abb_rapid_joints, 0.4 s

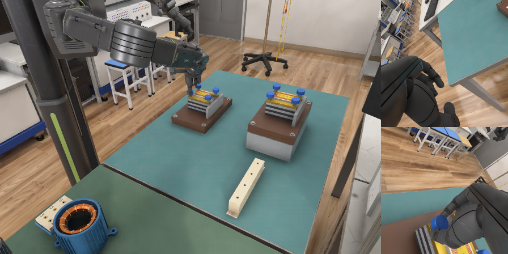R joints 90 52 -115 108 114 -38 -53, 436 -133 108, -1 0 -100, 1 100 0, 11, tips 14 24 105, 13 56 105, 5 38 59, -8 34 53, -17 33 48. L joints 102 82 -115 125 65 -44 30, 454 289 181, 0 0 -100, -93 38 0, 16, tips 14 -20 90, 14 -59 92, 5 -36 62, -8 -34 55, -18 -33 50. Torso joints 740. Base. Camera 354 -1074 617, 7 81 -58, 99 -11 -3
T_ROB_R: MoveAbsJ [90.1,52.3,-115.2,107.8,113.8,-38.2,-52.9], vmax, fine, tool0;
T_ROB_R: g_MoveTo 10.6;
T_ROB_R: Set_thumb [14.2,23.6,104.7];
T_ROB_R: Set_index [12.7,56.0,105.1];
T_ROB_R: Set_middle [5.1,37.5,58.8];
T_ROB_R: Set_ring [-8.4,33.9,53.3];
T_ROB_R: Set_little [-17.4,33.2,48.2];
T_ROB_L: MoveAbsJ [102.1,82.3,-115.5,125.3,65.1,-44.2,30.5], vmax, fine, tool0;
T_ROB_L: g_MoveTo 15.7;
T_ROB_L: Set_thumb [13.7,-19.5,90.1];
T_ROB_L: Set_index [14.0,-59.5,91.7];
T_ROB_L: Set_middle [5.5,-36.2,62.0];
T_ROB_L: Set_ring [-8.0,-33.9,55.3];
T_ROB_L: Set_little [-18.2,-33.2,49.8];
Set_torso [739.9];
Set_base [0.0,0.0,0.0];

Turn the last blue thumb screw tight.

T_ROB_R: MoveAbsJ [90.2,52.3,-115.3,107.8,113.7,-38.2,-52.8], vmax, fine, tool0;
T_ROB_R: g_MoveTo 14.5;
T_ROB_R: Set_thumb [2.1,22.1,104.2];
T_ROB_R: Set_index [23.5,58.6,105.2];
T_ROB_R: Set_middle [5.1,37.5,58.0];
T_ROB_R: Set_ring [-8.4,33.8,53.2];
T_ROB_R: Set_little [-17.0,33.2,48.4];
T_ROB_L: MoveAbsJ [102.1,82.3,-115.5,125.3,65.1,-44.2,30.4], vmax, fine, tool0;
T_ROB_L: g_MoveTo 15.4;
T_ROB_L: Set_thumb [13.8,-19.4,90.1];
T_ROB_L: Set_index [13.5,-58.8,91.7];
T_ROB_L: Set_middle [5.5,-36.2,62.1];
T_ROB_L: Set_ring [-8.0,-33.9,55.4];
T_ROB_L: Set_little [-17.9,-33.1,49.2];
